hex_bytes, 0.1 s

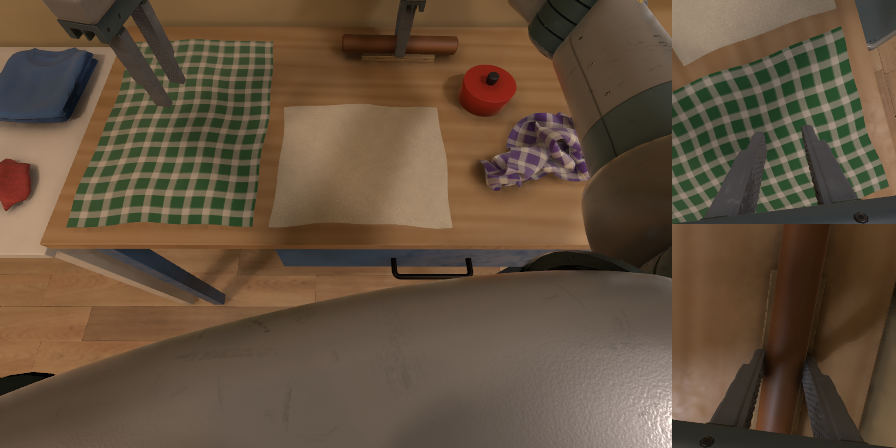R 157 524 713, 0 100 0, 3 0 100, 39. L -257 352 385, 0 100 0, -22 0 -98, 39. Base. Head -13 66. Camera 1390, 0 92 40, 100 0 0

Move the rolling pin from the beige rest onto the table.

7FF8057D3800800800C4D800800800800800800B24800800800800800
